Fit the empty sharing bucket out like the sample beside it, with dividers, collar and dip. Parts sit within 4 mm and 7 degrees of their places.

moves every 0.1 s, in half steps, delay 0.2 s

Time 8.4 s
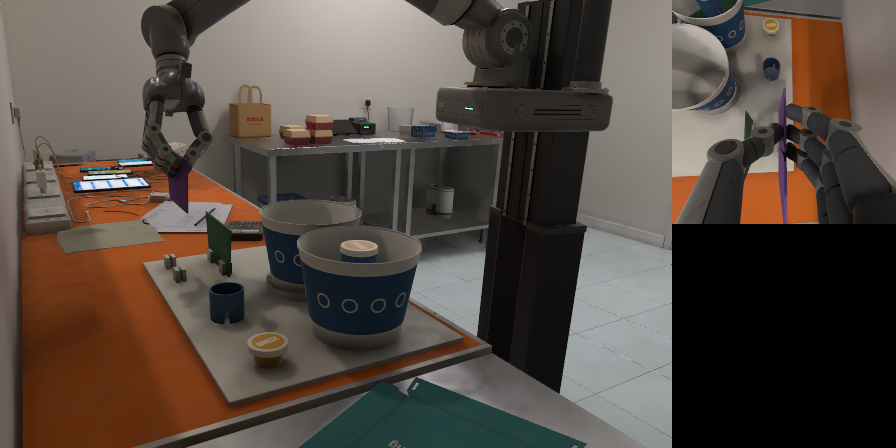C515 R431535494516586452411492456000t500488675i530509678m500509678r470509678e508427537

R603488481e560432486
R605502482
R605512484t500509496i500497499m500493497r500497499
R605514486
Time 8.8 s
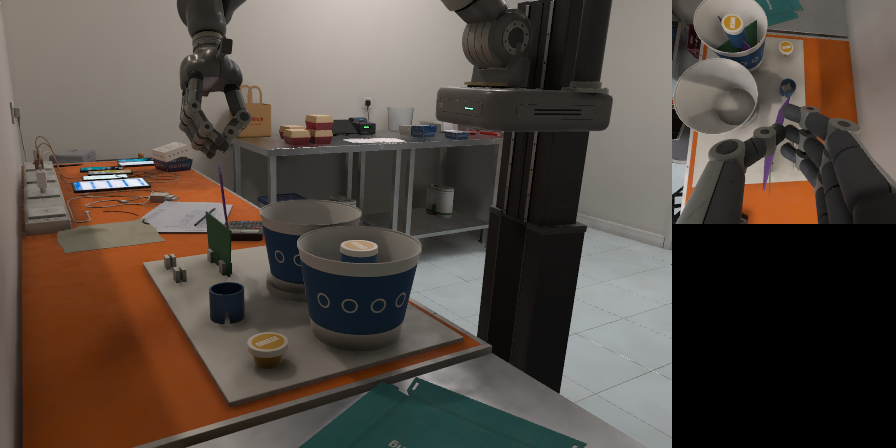C515 R452529490515586452411491456000t500492674i530504675m500510678r470504675e522411536

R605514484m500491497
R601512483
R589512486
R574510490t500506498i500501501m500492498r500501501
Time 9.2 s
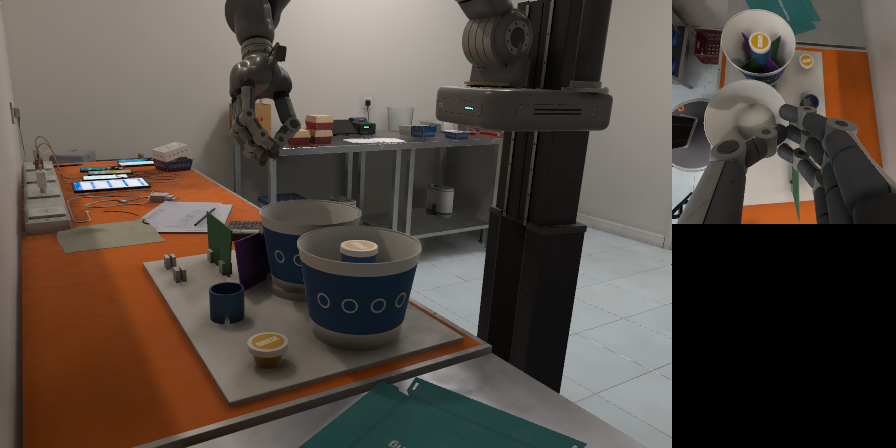C515 R475532487516586452411492456000t500493673i530502675m500511678r470502675e533402536

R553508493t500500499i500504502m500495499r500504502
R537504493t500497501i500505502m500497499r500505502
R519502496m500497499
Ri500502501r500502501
